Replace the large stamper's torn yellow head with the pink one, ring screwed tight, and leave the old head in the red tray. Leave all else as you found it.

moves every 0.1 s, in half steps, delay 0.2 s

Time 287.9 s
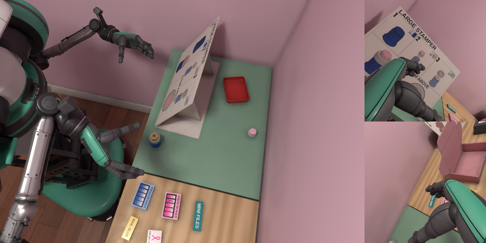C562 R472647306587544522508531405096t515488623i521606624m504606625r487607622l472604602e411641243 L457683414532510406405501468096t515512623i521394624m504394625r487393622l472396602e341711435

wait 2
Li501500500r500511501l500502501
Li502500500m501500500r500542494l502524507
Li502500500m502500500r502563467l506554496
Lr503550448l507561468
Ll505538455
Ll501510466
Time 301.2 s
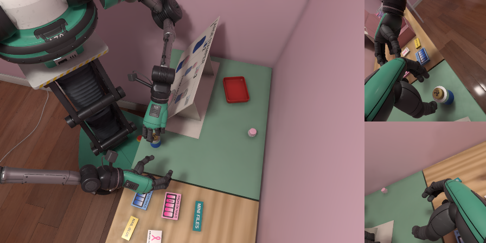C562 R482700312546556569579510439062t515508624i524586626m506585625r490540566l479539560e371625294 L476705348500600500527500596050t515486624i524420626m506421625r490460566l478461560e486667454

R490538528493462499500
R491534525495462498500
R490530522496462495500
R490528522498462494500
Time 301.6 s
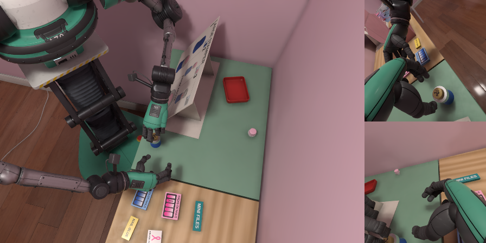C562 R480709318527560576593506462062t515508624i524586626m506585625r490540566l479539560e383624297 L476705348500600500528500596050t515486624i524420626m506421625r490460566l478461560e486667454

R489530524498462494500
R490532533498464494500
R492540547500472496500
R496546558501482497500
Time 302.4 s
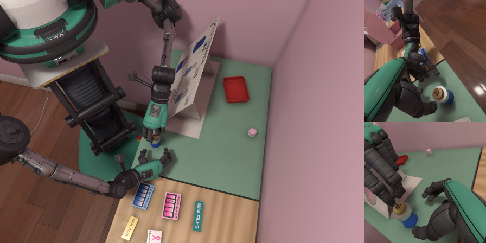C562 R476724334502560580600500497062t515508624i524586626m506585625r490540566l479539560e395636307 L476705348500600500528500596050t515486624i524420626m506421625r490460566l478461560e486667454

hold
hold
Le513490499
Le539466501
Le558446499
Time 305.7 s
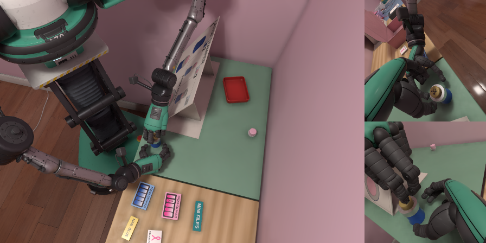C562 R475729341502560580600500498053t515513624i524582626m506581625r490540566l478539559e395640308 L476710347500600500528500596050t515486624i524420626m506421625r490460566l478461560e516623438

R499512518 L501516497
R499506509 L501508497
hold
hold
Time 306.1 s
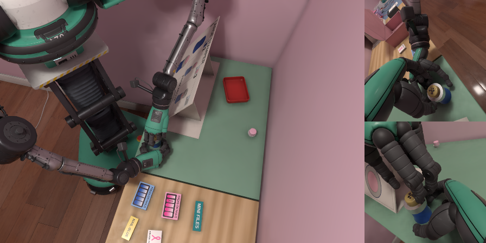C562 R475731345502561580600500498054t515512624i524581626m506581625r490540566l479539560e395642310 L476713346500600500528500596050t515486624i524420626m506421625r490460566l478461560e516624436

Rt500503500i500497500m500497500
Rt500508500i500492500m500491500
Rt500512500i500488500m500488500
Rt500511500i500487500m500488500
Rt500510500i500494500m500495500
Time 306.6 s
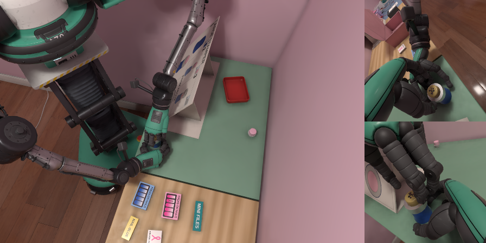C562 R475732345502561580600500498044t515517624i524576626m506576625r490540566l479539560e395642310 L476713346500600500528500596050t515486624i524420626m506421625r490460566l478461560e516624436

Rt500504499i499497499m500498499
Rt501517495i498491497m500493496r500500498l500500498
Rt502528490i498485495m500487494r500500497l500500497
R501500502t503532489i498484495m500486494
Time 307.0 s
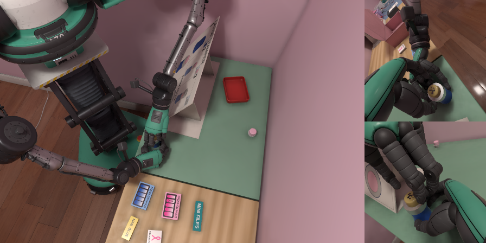C562 R475731345502561580600500498034t515521625i524570626m506570626r490540566l479539560e395642310 L476713346500600500528500596050t515486624i524420626m506421625r490460566l478461560e516624436

R501502502t503532489i498483495m499485495r500500497l501500497
R500504500r500500497
Rl501501498
Rr500500497l500500498
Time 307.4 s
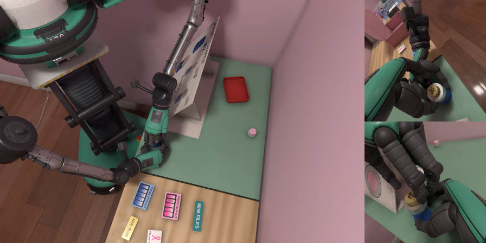C562 R475732345502560580600500498031t515523624i523569625m506569625r490540561l479539556e395642310 L476713346500600500528500596050t515486624i524420626m506421625r490460566l478461560e516624436

hold
Rr500501497l500500498
L500502500t500499500
L500510500t500495500i500503500m500502500r500500499l501500499
Rr499501499l500501499 L500520500502500499500t500498500i500502500r499500500l501500500
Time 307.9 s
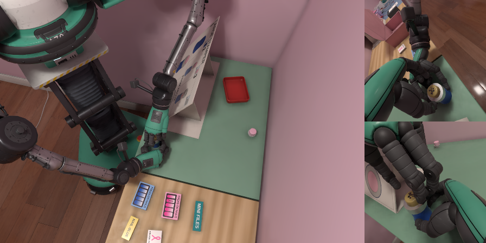C562 R475732345502560580600499498031t515523624i523569625m506569625r491541557l479539553e395642310 L476713346500600500528500596050t515485624i524420626m506421625r490460566l478461560e516624436

L500528500t500496500i500502500m500502500r500500499
L499532498t500501500r500500501
Rr500501499l500501499 L500530500
L500524500m500499500
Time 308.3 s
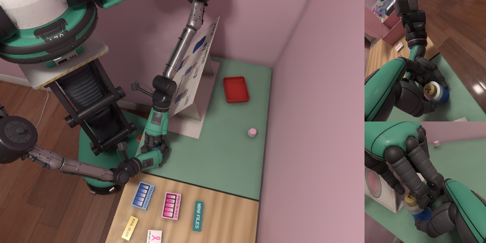C562 R475732345502560580600499498031t515523624i523569625m506569625r490541557l479540552e395642310 L476719346501600501528499596044t515482625i524423626m506423625r490460566l479461560e515627434

L500514500
hold
hold
Lt500497500i500503500m500503500
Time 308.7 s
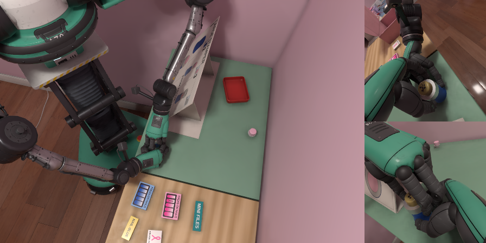C562 R475732345502560580600499498031t515523624i523569625m506569625r490542556l478541551e395642310 L476722346501600500528500596046t515484625i524423626m506422625r490460566l479461560e515629434

Lt500495500i500505500m500505500
Lt500495500i500506500m500505500
Lt500501500i500506500m500505500
Lt500499500i500501500m500502500
Lt501487497i499506498m500505498r500500498l500500499
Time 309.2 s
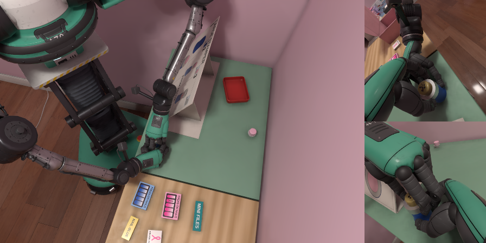C562 R475732345502560580600499498031t515523624i523569625m506569625r490542556l478541551e395642310 L476722346501600500527500596039t515481625i524427626m506427625r490460566l479461560e515629434

Lt502474493i499511497m500509496r500500497l500500497
Lt503467490i498515496m499513495r500500497
L500500500501498502500t503470491r500500497l501500497
Rt502531489r500501500 L500500500501486502500i498516496m499513496r500500497
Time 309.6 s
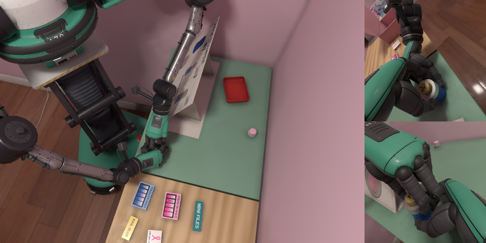C562 R475732345502560580600499498031t515523624i523569625m506569625r490542556l478541551e395642310 L476722346501600500527499596035t515479624i524428625m506429625r490460564l479461557e515629434

L500500500500470500500t504472492m500513496r500500497l501499498
L500500500500454500500t504474493i498515497m500512497r500500497l500500498
L502500499500444500500t506475494i498513497m500511497l500500498e487536514
L502498499500438500500t508477494i498512497m500510497r500499497l500500498
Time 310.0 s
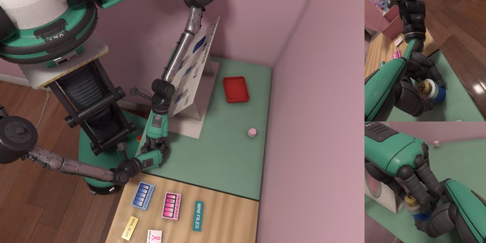C562 R475732345502560580600499498031t515523624i523569625m506569625r490543556l478541551e395642310 L476722346500600501514499599035t512479624i524429625m506429625r490460561l479460555e513634437

R500506500t504529491 L502500499501432497500t509479495i498510497m500510497l500499498
L502500499502420499500t510481496i498509498m500509497
L502500499502406499500t509482496r500499498l500499499e474554465
Rt504528491 L502500499502400499500m500508497l500499499
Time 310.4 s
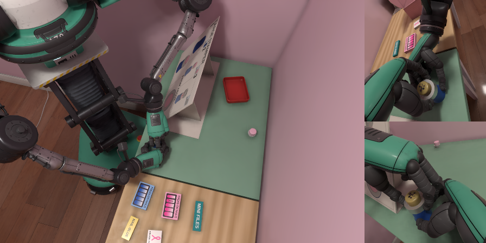C562 R475731345502560580600500498031t514524624i524570626m506570626r490543556l478541551e396642310 L476722346500600500461500592035t512479624i525429625m506428625r490459558l479460552e510643437

Ri499484496m500486495 L502500499502398499500t507482496m499508498r499499499
Rt503530490 L499500498502400499500t504481496r499498499l500499499e456560436
L497500499502400499500t503479495i498511498m500508498
L499500498504400498500t502478495
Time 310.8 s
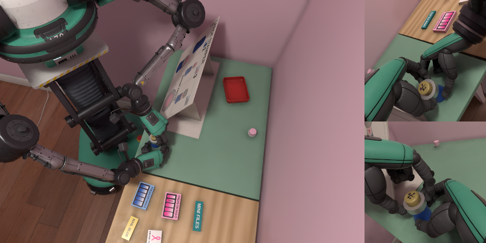C562 R475732345502561580600500498031t515523624i524569625m506569625r490543556l478541551e396642310 L477722347499600499414500551036t517480624i525429625m506429625r490458556l478459551e502655426

L499500498503402501500e441546443
L498500496503414501500t503479495e463518439
Rt502528491 L498500496503430501500t502485497i498508498m500506498e498474429
L501500497502460499500t501495499i499503499m500502499e514464446
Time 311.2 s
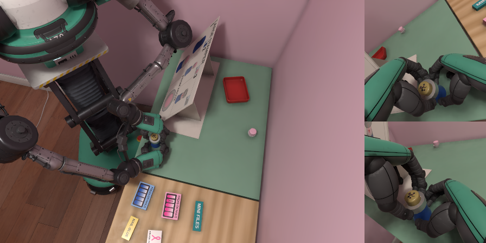C562 R475732344502561580600500498031t515523624i525570626m507569625r490543556l478541551e396642310 L476722347499600499401499483035t516479624i524429626m506429625r490457556l478458551e492663415

L501498497502490499500t501501500i500499500m501500500
Rt502527491 L500496500501512502500t501501500m500499500
L499492498501530502500t501501500i500498500m500498500
L499494498501562502500t500502500i500498500m500498500
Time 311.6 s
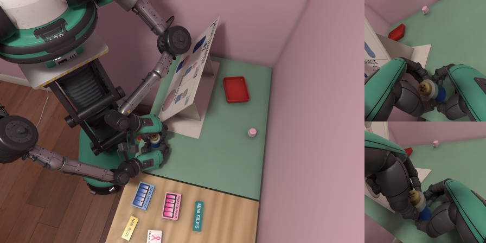C562 R475732344502560580600500498031t515523624i525569626m507569625r490543556l478541551e396642310 L476721347501600500408501461039t515481624i524428626m506428625r490457556l478458551e494658409

L500498500501590502500t500504500i500495500m500496500r500501501l500501501e550454535
L501498502500606500500t500503500m500496500r500501502
L501498502498610501500t500501500r500502506l501502505
L500498500499610503500m500499500r500501504l501501503e551438563
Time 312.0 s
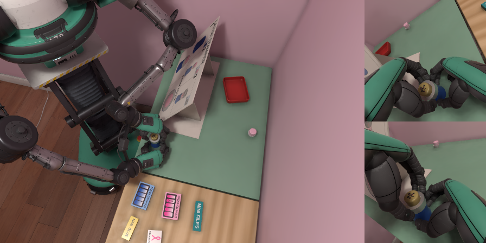C562 R475732345502560580600499498031t515523624i525569626m507569625r490543556l478541551e396642310 L476721346500600500400500509045t516484624i524424626m506424625r490458556l478459551e503650415

L500500500499610503500t499499500i499499500r501503504l501501506
L500500500498610501500r500502503e536436563
L498500501498610501500r500501503l501501504
L496500500499610503500l500500502
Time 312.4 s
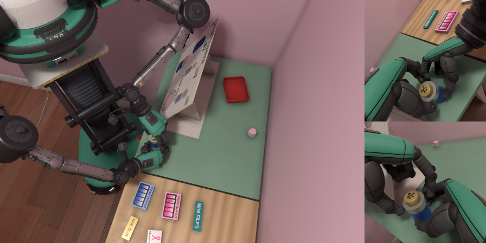C562 R475732345502560580600500497031t516523624i524569626m507569625r490543556l478541551e395642310 L476720346500600501437499577046t515484624i524422626m505423625r490460562l479460557e512638428

L499504498500606504500t500497500i501503500m502501501r500499503l500500501e519432505
L504504498497580503500t500495500i501505500m501505500
L505502496497552503500t500495500i500505500m500505500
L502504499499528503500t500501500i500506500m500506500
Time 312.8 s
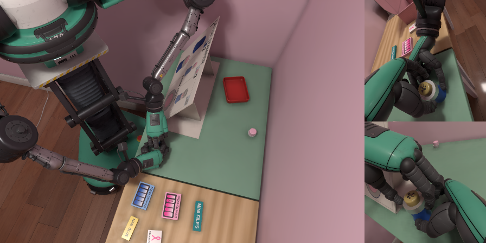C562 R475732345502560580600500497031t515523624i525569626m507569625r490543556l478541551e395642310 L476721346501600501508499600044t515483624i524424626m506425626r490460565l478461559e515626431

Lt500495499i500503499m500503499
L500500500501482502500t501481496i499508498m500507497r500499498l500500498
Rt503528491m499487495 L500502500503456501500t502469491i498512496m499512495r500500497l501500497
L500500500502428499500t503468490i498513496m499513495r500500497e488558527
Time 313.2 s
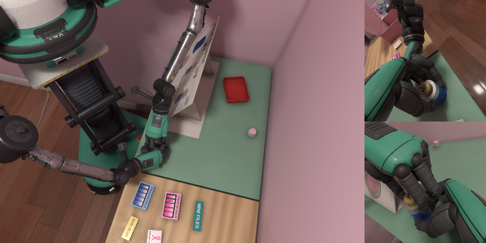C562 R475732345502560580600499498031t515523624i525569626m507569625r490543556l478541551e396642310 L476722346500600500521500598037t515481624i524429625m507429625r490460566l478461559e516624429

L500500500502408499500t504469491i498514497m499514496r500500497l501499497
L502498499499398498500r500500497e480560484
L501498497501398497500t504472492m500513496r500500497l500500498
L501500497501398497500t504474493i499513497m500512496r500500497l500500498
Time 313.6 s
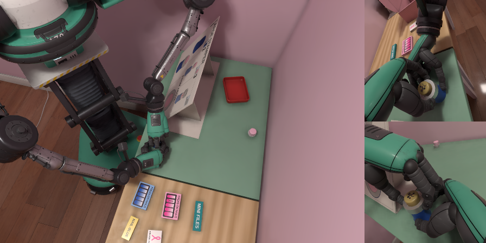C562 R475732345502561580600500498031t516523624i525569626m507569625r490543556l478541551e396642310 L476721346499600501463499593035t514479624i523429625m506429625r490460562l479460555e513636432

L502500499502398499500t504477494i499511497m500510496l500500498e466558441
L502500499502398499500t503479495i499509498m500509497r500499497l500499498
L499500498502398499500t503481496l500499498e453554435
L499500498502396499500t503482496i499508498m500508498
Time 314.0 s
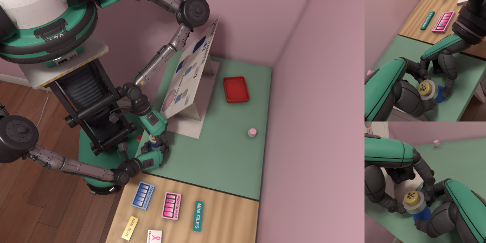C562 R475732345502560580600500498031t516523624i525569626m507569625r490543556l478541551e396642310 L476721346499600500411499545035t515479624i524429625m506429625r490460558l479460553e506648421

L499500498502400499500r500499499l500499499
L499500498502412499500e452540458
L499500498502428499500t502486497i499506499m500506498e466520460
L499500498502458499500t501495500i500502500m500502500
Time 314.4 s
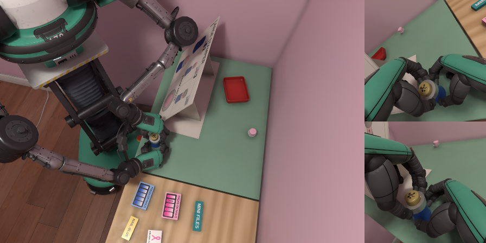C562 R475732345502560580600500498031t516523624i525569626m507569625r490543556l478541551e396642310 L476721347499600499403499478035t515480624i524429625m506429625r490458557l478458551e496658411

Lt500501500i500499500m500499500r500501500l500501500
Lt500501500i500499500m500499500
Lt501502500i500498500m500499500
Lt501502500i500498500m500498500
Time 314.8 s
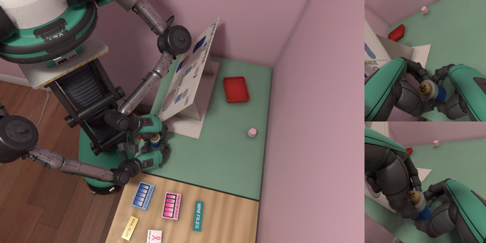C562 R475732345502561580600499498031t516523624i525569626m507569625r490543556l478541551e396642310 L476721347500600500408500460039t514482624i524428625m506427625r491459557l478459551e494659408

Lt501504500i500496500m500496500
hold
L500500500500502500500t500502500r500500502l501500501
L500498500500510500500t500499500m500499500r500499504l500500501
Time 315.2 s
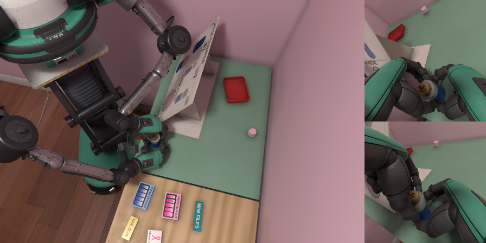C562 R475732345502561580600499498031t516523624i525569626m507569625r490543556l478541551e396642310 L476721346500600500408500461047t515485624i524424625m506423625r491459557l478459551e494659408

L502494499500524500500t500499500r500500505l501501505
L502494499500552500500i499499500l500501504e533472516
L502496499498584501500l500501502
L501498502498602501500r499500502l501501503
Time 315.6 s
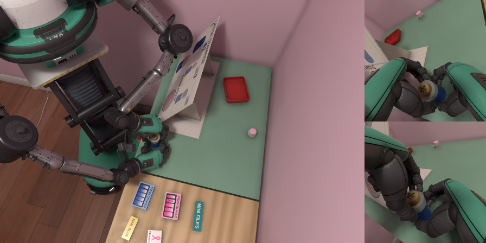C562 R475732345502561580600499498031t516523624i525569626m507569625r490543556l478541551e396642310 L476721346500600500402500479046t515484624i524423625m506423625r491459562l479460555e497656410

L499498503498608501500l501501503e554442555
L499498503498608501500r500500502l500500503
L500498500498608501500r500500502
L500500500499608503500l500500501e536438563
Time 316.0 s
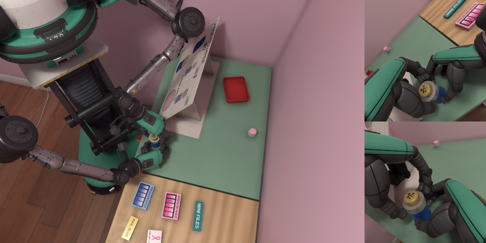C562 R475732345502561580600499498031t516523624i525569626m507569625r490543556l478541551e395642310 L476720346500600500414500552047t515484624i523423625m506423625r490459564l479461558e508645421

L500500500499608503500
L500500500499608503500r500500501
L497502499499608503500t500499500i500501500m501499501e519436514
L503502497497588503500t500495500i500505500m500504500
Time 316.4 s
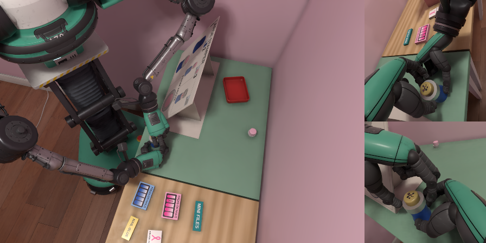C562 R475732345502560580600499497031t516523624i525569626m507569625r490543556l478541551e395642310 L476721346501600501476499597046t515484624i523423625m506424625r490459565l478461559e514633432

L505504496497562503500m500505500
L504504498499536503500t500495500i500505500m500505500
L502502499500516500500t500501500i500504500m500504500
L500500500500490500500t500497500i500501500m500501500
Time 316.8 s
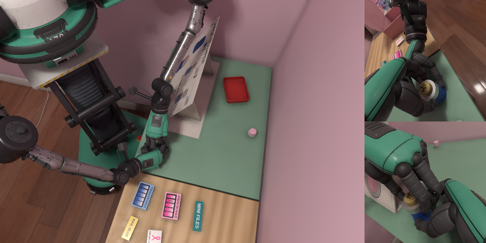C562 R475732345502560580600499498031t516523624i525569626m507569625r490543556l478541551e395642310 L476721346500600500526500597039t515482625i523428625m506428626r490460566l479461559e516622428

L500500500501462502500t501484497i500506499m500506498r500500498l500500499
L500502500503434501500t502471492i499511497m500511495r500500497l501500497e489556531
L502500499502414499500t503468490i499513496m500514494
L501500497499402498500t504470491i498514496m499515495r500500497l501499497e481560491
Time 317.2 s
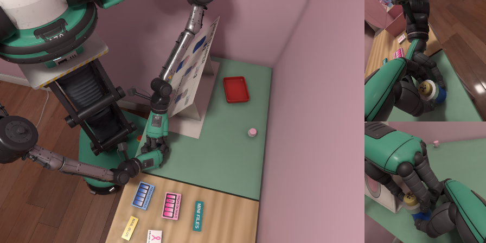C562 R475732345502561580600499498031t516523624i525569626m507569625r490543556l478541551e395642310 L476722346499600501494499600035t514479624i524429625m506429625r490460564l479461557e515629432

L501500497499398498500t504472492i498514497r500500497
L501498497501398497500t504474493i498513497m499514496l500500498e474556450
L502500499501398497500t505475493i498511497m499512496r500500497l500500498
L501500497502398499500t505477495i498510498m500511497l500500498e461558434
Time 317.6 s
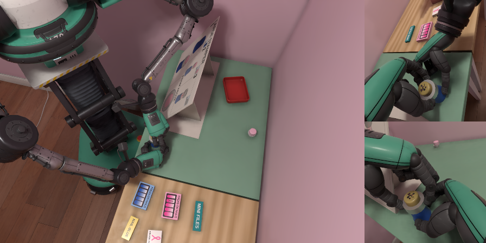C562 R475732345502560580600500498031t516523624i524569626m507569625r490543556l478541551e396642311 L476721346499600500437499577035t514480624i524430625m506430625r490460561l479460555e510641428

L499500498502396499500t504479495i499509498m500510497r500499497l500499498
L501500497502398499500t503480495i499508498m500509497l500499498
L499500498502398499500t503481496r500499498e446550445
L499500498502408499500l500499499
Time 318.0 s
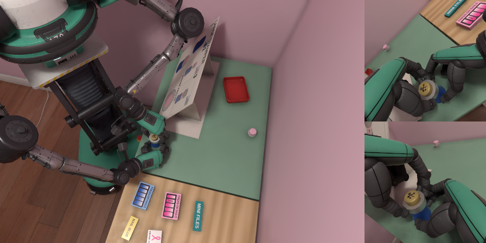C562 R475732345502560580600500498031t516523624i525569626m507569625r490543556l478541551e396642310 L476721346499600499401499515035t515480624i524429625m506430625r490459558l478460552e502653417

L498500496502422499500t503482497i499508499m500508498e460528458
L499500498502450499500t501492499i500504500m500504499
Lt501500500i500499500m501500500r500500501l500501500
L501498497500504500500t501501500m500499500e504492494
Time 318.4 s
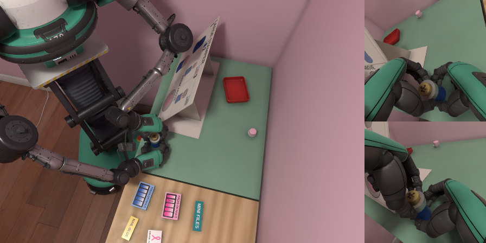C562 R475732345502560580600500498031t516523624i525569626m507569625r490543556l478541551e396642310 L476721347500600500407500462036t514480625i524429625m505429625r490459557l478459551e494659409

L501496497500520500500t501502500i500498500m500499500
L499494498500550500500t501502500i500498500m500498500
L499496498500584500500t500504500i500496500m500497500
L500498500500604500500m500497500e554448545
